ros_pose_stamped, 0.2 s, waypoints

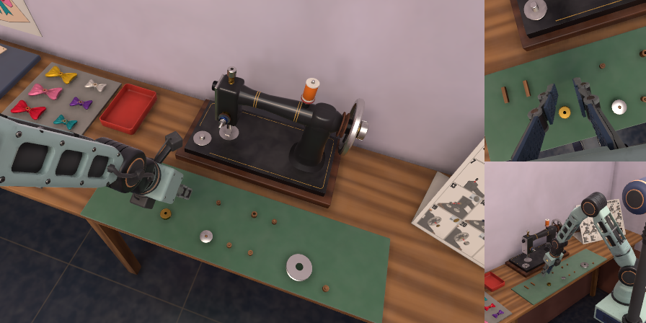R 551 28 73, 39 -7 -92, -6 -100 5, 31. Base. Camera 244 -183 750, 53 12 -84, 31 -95 6
pose: {position: {x: 0.5512, y: 0.0277, z: 0.0727}, orientation: {x: 0.979, y: -0.023, z: 0.201, w: 0.031}}
gripper: {position: 0.0312}
base: {forward: 0.0000, left: 0.0000, turn_left: 0.000}

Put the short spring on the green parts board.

pose: {position: {x: 0.5659, y: 0.0215, z: 0.0817}, orientation: {x: 0.959, y: -0.027, z: 0.278, w: 0.044}}
